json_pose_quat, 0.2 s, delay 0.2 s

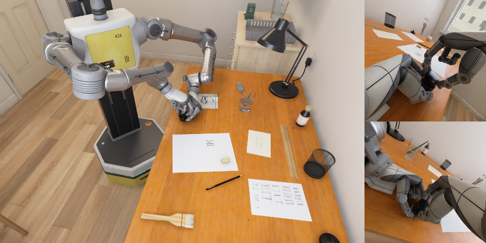R 467 192 56, 7 7 -99, 78 61 10, 33, tips 14 24 134, 25 73 136, 7 73 135, -11 47 60. L 468 197 18, 17 -85 -50, -98 -19 -1, 26, tips 14 -20 134, 16 -76 136, 7 -49 67, -11 -46 60. Camera 1162 -257 801, -60 38 -70, 54 84 -1
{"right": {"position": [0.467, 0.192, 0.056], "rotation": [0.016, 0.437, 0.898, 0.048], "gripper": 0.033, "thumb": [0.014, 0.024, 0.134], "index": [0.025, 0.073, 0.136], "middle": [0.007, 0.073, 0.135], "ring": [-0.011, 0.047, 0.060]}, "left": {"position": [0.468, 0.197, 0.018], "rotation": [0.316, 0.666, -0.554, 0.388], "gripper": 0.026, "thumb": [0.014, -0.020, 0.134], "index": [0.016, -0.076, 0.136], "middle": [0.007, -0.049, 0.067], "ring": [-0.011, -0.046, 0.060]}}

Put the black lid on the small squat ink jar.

{"right": {"position": [0.467, 0.192, 0.054], "rotation": [0.015, 0.462, 0.886, 0.038], "gripper": 0.018, "thumb": [0.014, 0.042, 0.130], "index": [0.024, 0.063, 0.132], "middle": [0.007, 0.068, 0.133]}, "left": {"rotation": [0.317, 0.666, -0.553, 0.388], "gripper": 0.011, "thumb": [0.015, -0.037, 0.131], "index": [0.018, -0.059, 0.132]}}
